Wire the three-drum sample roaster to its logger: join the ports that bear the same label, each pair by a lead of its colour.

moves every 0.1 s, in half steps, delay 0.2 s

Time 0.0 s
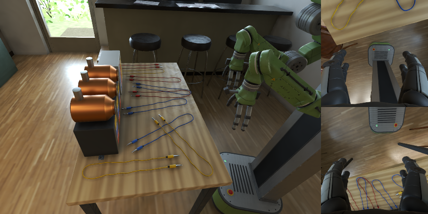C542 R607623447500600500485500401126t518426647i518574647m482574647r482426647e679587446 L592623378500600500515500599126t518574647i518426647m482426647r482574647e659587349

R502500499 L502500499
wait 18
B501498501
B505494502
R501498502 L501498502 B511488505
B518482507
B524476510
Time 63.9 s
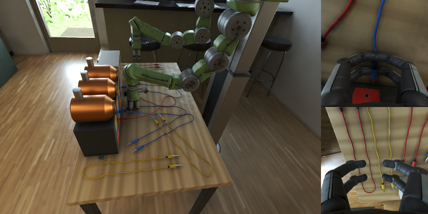C542 R465645552501600500505500400033t518476631i518525630m482524631r482475631e538601543 L470670433496600499529500404000t518507629i518496629m482489629r482511629e548619438

L533496508
L547492512
L553486512
L554480514
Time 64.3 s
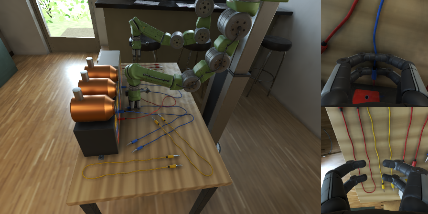C542 R465645552502600500505500400033t518476631i518525630m482524631r482475631e538601543 L474670434496600499529500404000t518507629i518496629m482489629r482511629e554620439

L551478514
L533480508
L515484503
L504490499
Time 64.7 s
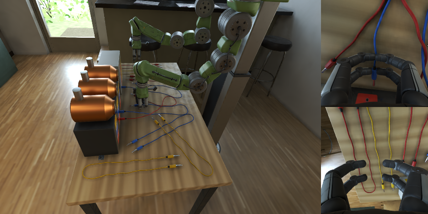C542 R465645552501600500505500400033t518476631i518525630m482524631r482475631e538601543 L484666437496600499529500404000t518507629i518496629m482489629r482511629e562622440

L503496500
hold
hold
L501488502
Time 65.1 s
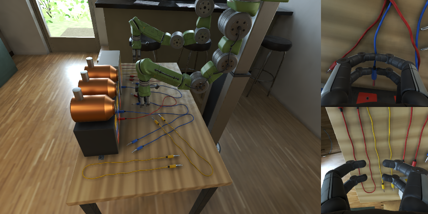C542 R465645552502600500505500400033t518476631i518525630m482524631r482475631e538601543 L485665437496600499529500404000t518507629i518496629m482489629r482511629e562622440

L500478506
L494472524500502500500
L488472547500504500500
L480472572499508498500
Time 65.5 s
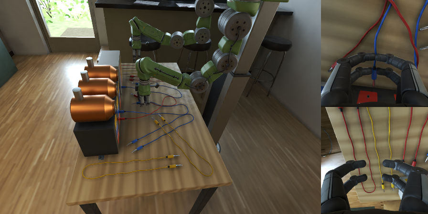C542 R465645552501600500505500400033t518476631i518525630m482524631r482475631e538601543 L485662438496600499529500404000t518507629i518496629m482489629r482511629e562621440

L476472589500510497500
L474470596502510499500
L473470597502510499500
L474472596502510499500
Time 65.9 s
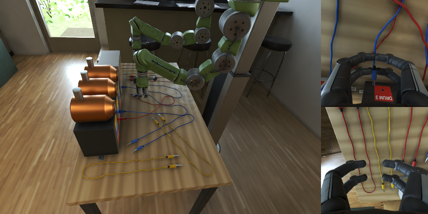C542 R465645552501600500505500400033t518476631i518525630m482524631r482475631e538601543 L480656454497600499524499403000t518507629i518496629m482489629r482511629e554617446

L473472592503508500500
L472478574501508502500
L466486553
L465496527502504499500
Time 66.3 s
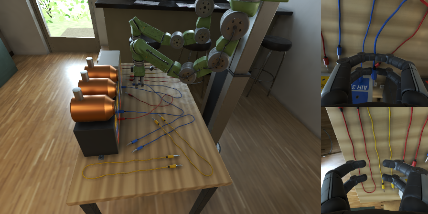C542 R465645552501600500505500400033t518476631i518525630m482524631r482475631e538601543 L474651473498600499517500402000t518507629i518496629m482489629r482511629e545612453

L468500506
L479502497501500502500
L489500496
L497498497
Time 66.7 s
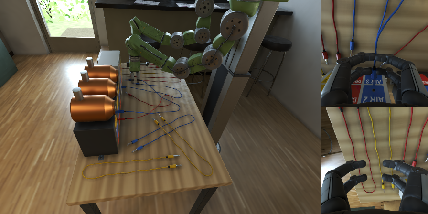C542 R465645552501600500505500400033t518476631i518525630m482524631r482475631e538601543 L468650479499600499515499401000t518507629i518496629m482489629r482511629e539609456

hold
hold
hold
hold
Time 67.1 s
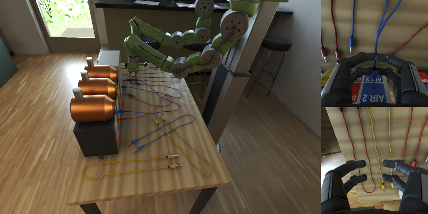C542 R465645552501600500505500400033t518476631i518525630m482524631r482475631e538601543 L466650478498600499515500401000t518507629i518496630m482489629r482511629e538609456

hold
L503500497
hold
L502498496
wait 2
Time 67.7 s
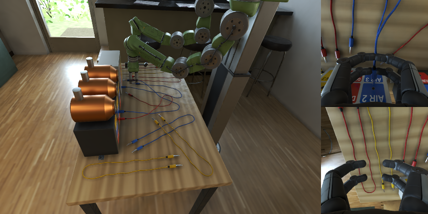C542 R465645552501600500505500400033t518476631i518525630m482524631r482475631e538601543 L466651478498600499515500401000t518507629i518496630m482489629r482511629e538609456

hold
L502500499
L496500498
L492500499
L490498498
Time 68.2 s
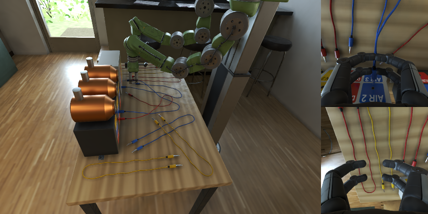C542 R465645552501600500505500400033t518476631i518525630m482524631r482475631e538601543 L466651478498600499515500401000t518507629i518496630m482489629r482511629e538609456

L490500498
L490498498
L492498497
L490498495
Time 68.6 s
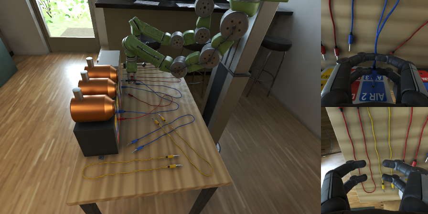C542 R465645552501600500505500400033t518476631i518525630m482524631r482475631e538601543 L463651478498600499515500401000t518507629i518496630m482489629r482511629e536608456

L490500495
L492500497
L495500497
L497498497
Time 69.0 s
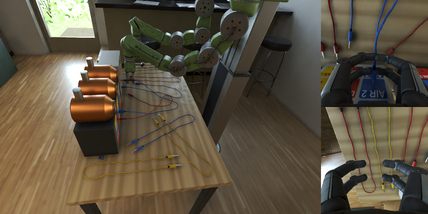C542 R465645552501600500505500400033t518476631i518525630m482524631r482475631e538601543 L461651477498600499515500401000t518507629i518496630m482488628r482511629e534607456

hold
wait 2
L495496497
L490496495
L488496495501500502500
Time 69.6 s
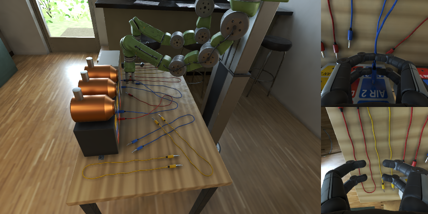C542 R465645552501600500505500400033t518476631i518525630m482524631r482475631e538601543 L461651477498600499515500401000t518507629i518496630m482488628r482511629e534607456

L488498495
L488498495500500503500
L486498493
L483498493498500504500
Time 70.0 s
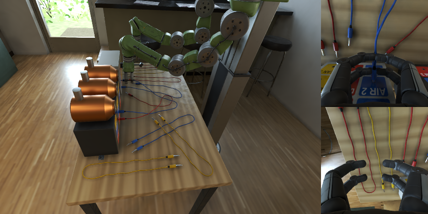C542 R465645552501600500505500400033t518476631i518525630m482524631r482475631e538601543 L459651477497600500515500401000t518507629i518496630m482489628r482511628e532606456

L479498494
L476496494501500504500
L474496491
L478500493
